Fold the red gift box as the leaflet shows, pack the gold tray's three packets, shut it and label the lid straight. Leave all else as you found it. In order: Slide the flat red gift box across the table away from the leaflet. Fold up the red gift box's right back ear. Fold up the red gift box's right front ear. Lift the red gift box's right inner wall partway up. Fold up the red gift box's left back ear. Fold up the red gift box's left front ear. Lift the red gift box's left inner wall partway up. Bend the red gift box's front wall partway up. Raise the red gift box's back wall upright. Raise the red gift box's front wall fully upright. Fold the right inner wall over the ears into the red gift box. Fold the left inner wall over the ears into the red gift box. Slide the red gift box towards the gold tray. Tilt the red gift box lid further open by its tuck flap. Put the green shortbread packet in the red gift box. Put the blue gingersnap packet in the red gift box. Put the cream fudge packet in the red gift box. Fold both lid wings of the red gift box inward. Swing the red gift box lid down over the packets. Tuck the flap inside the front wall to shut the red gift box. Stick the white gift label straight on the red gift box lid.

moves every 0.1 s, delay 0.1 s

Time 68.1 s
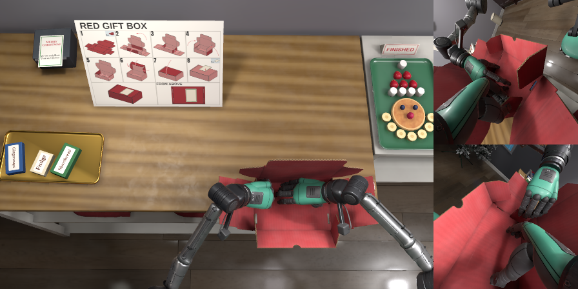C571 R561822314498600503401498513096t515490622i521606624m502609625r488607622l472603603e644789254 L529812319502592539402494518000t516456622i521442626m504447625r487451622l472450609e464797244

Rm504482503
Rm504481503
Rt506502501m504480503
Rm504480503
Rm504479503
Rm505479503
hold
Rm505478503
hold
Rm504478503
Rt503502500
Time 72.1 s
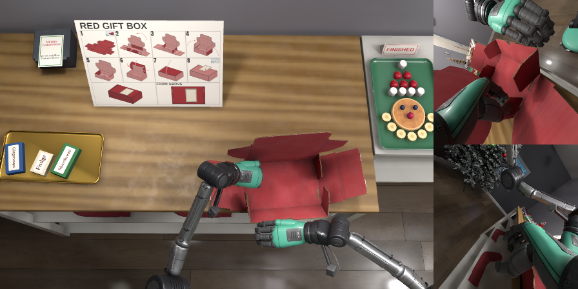C571 R537821289465592515407466488050t515514625i521580625m504579626r488580622l475582609e645801241 L522811333501592538402494516000t516457623i520443626m504448625r488452622l472450609e467792251

R499496522l497499500
R499498521 L500504500500500500500
R499500516l496498501 L500505498510499498500
L500506496521499495500
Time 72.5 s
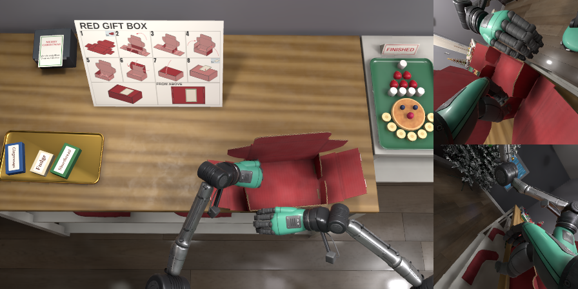C571 R537819297465592515407466487050t515514625i521580625m504579626r488580622l474583609e642799246 L522811333501592540401494516000t516457623i520443626m504448625r488452622l472450609e467792250

R500502503 L500506495528498494500t501487495i501511496m500505498r500501499
R500502502 L500506495530498494500
Rl497498500 L500506496530498494500e491525452
L500506496530499494500r501504498
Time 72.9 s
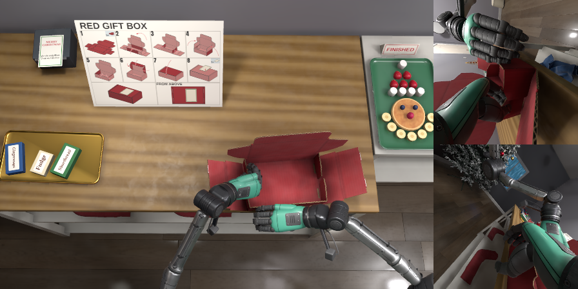C571 R536819298465592515407466487050t515514625i521580625m504579626r488580622l473583609e641799247 L522812333506569572401497511000t516457623i521443626m504447626r487450622l472450609e460801236

Rl497498500 L500505497524499495500
R500502502 L500504498516499497500i499509497m501508496
Rl498498501 L501503500511500499500
Rl498498501 L500503500509500500500
